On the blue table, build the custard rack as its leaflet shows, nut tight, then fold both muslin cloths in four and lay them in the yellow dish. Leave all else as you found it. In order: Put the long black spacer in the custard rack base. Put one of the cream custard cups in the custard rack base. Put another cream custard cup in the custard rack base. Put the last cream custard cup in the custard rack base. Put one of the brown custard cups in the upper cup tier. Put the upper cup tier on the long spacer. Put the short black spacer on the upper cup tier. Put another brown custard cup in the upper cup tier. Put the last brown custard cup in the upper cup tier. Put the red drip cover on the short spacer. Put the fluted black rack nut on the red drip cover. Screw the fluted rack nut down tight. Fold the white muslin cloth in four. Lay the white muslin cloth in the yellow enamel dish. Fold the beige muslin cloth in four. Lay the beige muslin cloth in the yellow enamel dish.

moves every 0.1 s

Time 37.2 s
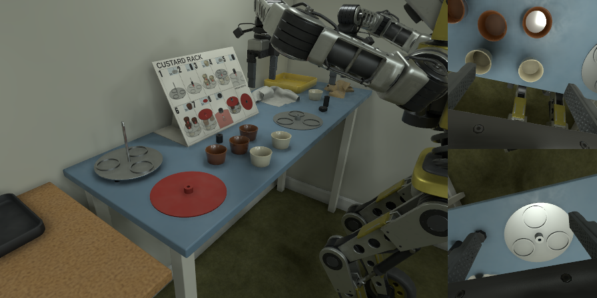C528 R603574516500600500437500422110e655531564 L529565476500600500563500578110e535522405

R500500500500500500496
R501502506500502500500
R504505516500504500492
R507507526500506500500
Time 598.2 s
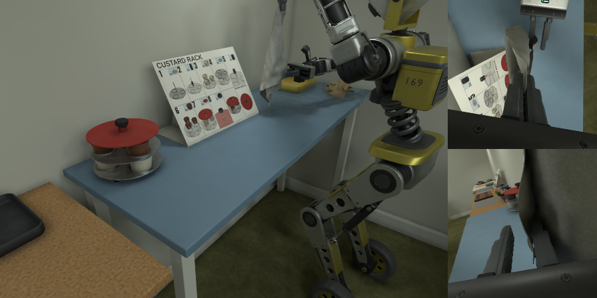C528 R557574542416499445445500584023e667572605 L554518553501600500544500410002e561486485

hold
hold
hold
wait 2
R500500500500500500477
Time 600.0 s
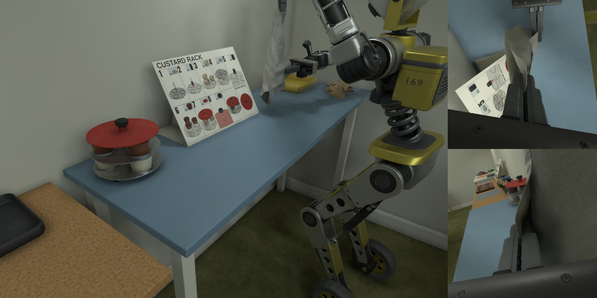C528 R561572545419507442442500582002e670561608 L554519553500600500527500404002e559486485

R510493509504497495500 L500502500500514500500
R510493509504497495500 L500501500500514500500
R510493510504497495500 L500501500500514501500
R510493510504497495500 L500501500500515500500
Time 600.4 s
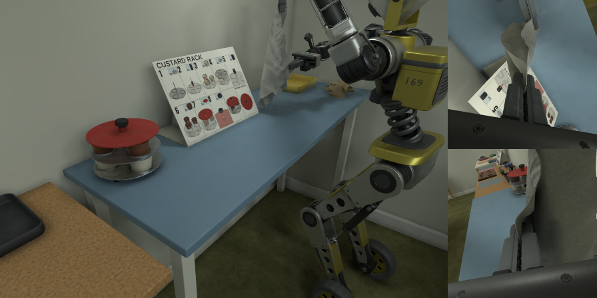C528 R565568549422517439439500579002e673547609 L554519553500600500506500400002e558487485

R510492509504497496500 L500501500500515500500
R510493509504497496500e508470497 L499502500500514500500
R510493509504497495500 L500502500500514500500
R509492510504497495500 L500501500500514500500
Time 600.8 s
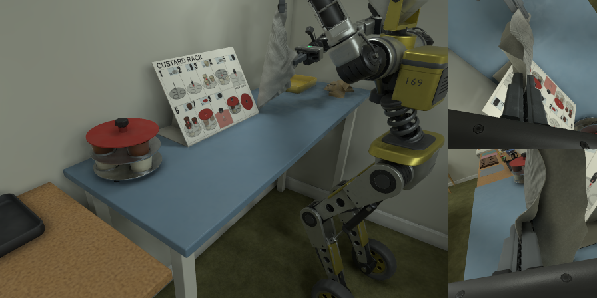C528 R570565553426526437435500576002e677534608 L554520553500600500484500401002e556488485

R509493510503497495500 L500501500500514500500
R509493511503497495500 L500502500500514500500
R509493511504497495500 L500502500500515500500
R508494512505497495500 L500501500500515500500e500500500
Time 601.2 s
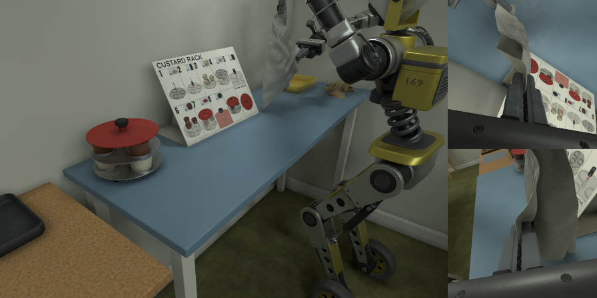C528 R574562559431534436432501574002e680524605 L554521553500600500462500407002e554490485

R507494512506498494500 L500501500500514500500
R507494512507498494500 L500501500500514500500
R507495513507498494500 L500502500500514500500
R506495514507499493500 L500502500500514500500
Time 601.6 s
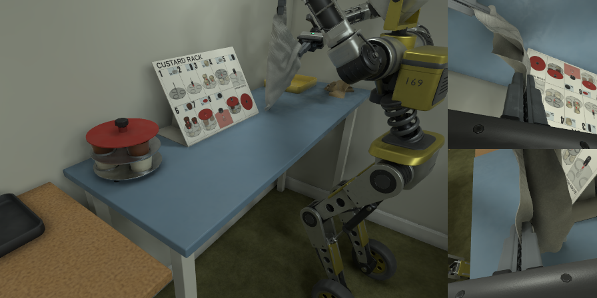C528 R577559564437547439430500572002e681515601 L554521553500600500443500418002e553490485

R506494514507499493500 L500501500500514500500
R506494513507498494500 L500502500500514500500
R505495513507498494500e499491495 L500503500500514500500
R505495514507499494500e500495497 L499504500500515500500
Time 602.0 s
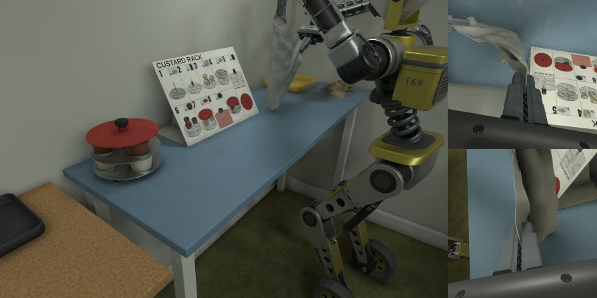C528 R580557570443559443429499570002e681509598 L554522553500600500427500432002e552491485

R505494515506499494500e500497498 L499505500500514500500
R506494514506498494500e499498499 L500506500500514500500
R506494514507498493500e498498499 L500506500500514500500
R506494515507499493500 L499506500500514500500
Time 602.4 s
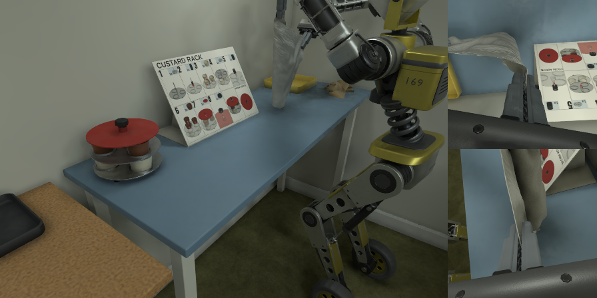C528 R582554577451570448428500569002e681508597 L554525553500600500414499449002e549493485

R505494514507499494500 L499505500500514500500
R505495514507498494500e496498499 L499505500500515500500
R506495515506498494500 L499506500500514500500
R506494516506499494500 L499506501500514500500
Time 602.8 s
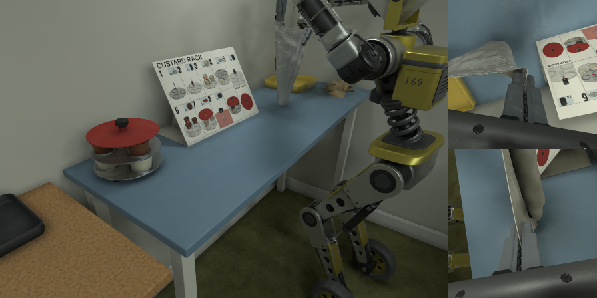C528 R585552584458579455426500567002e679506596 L553527553500600500405500469002e547495485

R506493514507499494500 L500505500500514500500
R506494514507498493500 L500505500500514500500
R506494514507498493500 L499506500500514500500
R505494513507499494500e493499499 L499506500500515500500
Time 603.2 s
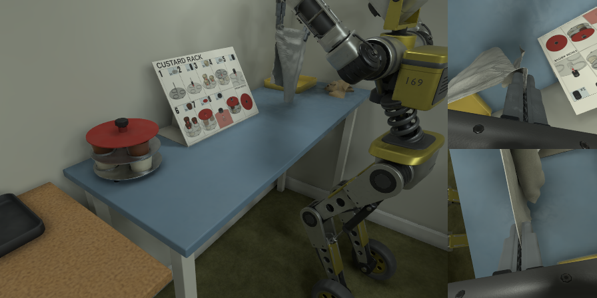C528 R588549590468587463425500566002e676503594 L553530553499600500400499491002e545497485

R504494512507499494500 L499506500500515500500
R504496511507499494500 L499505500500514500500
R504496509507499494500 L499505500500514500500
R504496508508499494500 L500506500500514500500
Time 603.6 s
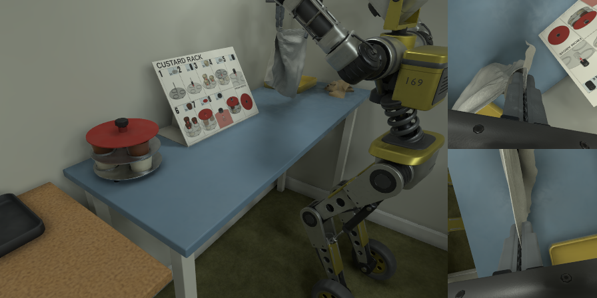C528 R590547594477593472424500565002e673501592 L553532553500600500401500513002e543499485

R504496508508499494500 L500506500499514500500
R503496509507499494500 L499506499499514500500e498502499
R503496509507499494500 L499507499500514500500
R504496508508499494500e492499498 L499508500500514500500
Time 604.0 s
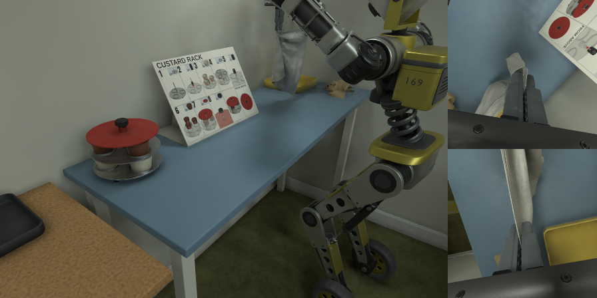C528 R591545598486598483423500564002e669498589 L553535553500600500406500534002e541500485

R504495508508499494500e492500498 L499509500500514500500
R504496509507499494500 L500510500500514500500
R503495509507499494500 L500509500500514500500
R503495507507500494500 L500508500500513500500
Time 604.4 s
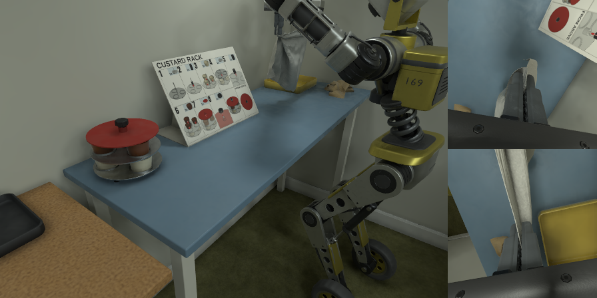C528 R593543602495600494423500563002e665498588 L553539553500600500415500553002e539503485

R503496507506500495500 L500507500500511500500
R502497505505499496500 L500506500500508500500
R502498504 L500504500499506500500
R501499502501500499500 L500502499
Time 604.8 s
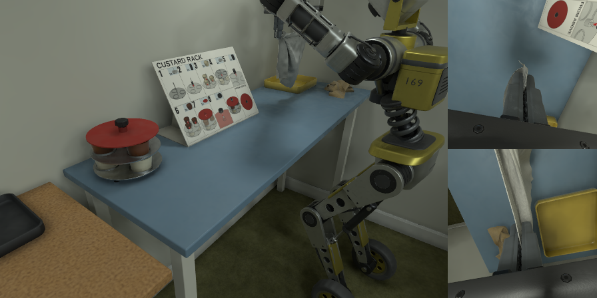C528 R593542603500600499422500563002e663496586 L553542553500600500422500562002e538505485

hold
hold
hold
hold
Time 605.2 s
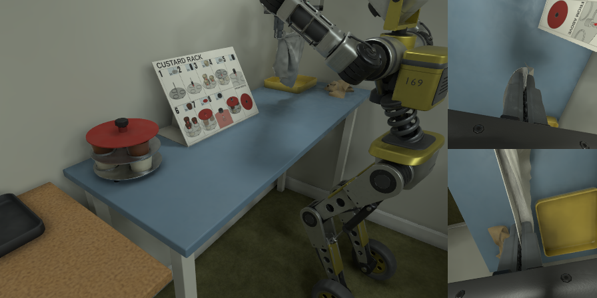C528 R593541604500600500423500563002e663496586 L553542553500600499422500563002e538505485

hold
hold
hold
hold
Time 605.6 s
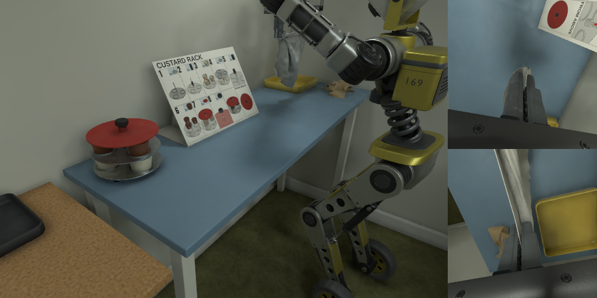C528 R593542603500600500422500563002e663496586 L553542553500600499422500562002e538505485

hold
hold
hold
hold
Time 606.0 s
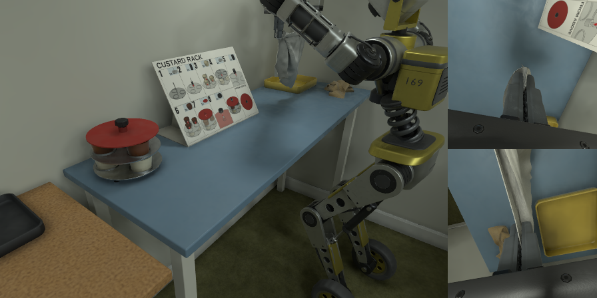C528 R593542603500600499422500563002e663496586 L553542553500600499422500562002e538505485

hold
hold
hold
hold
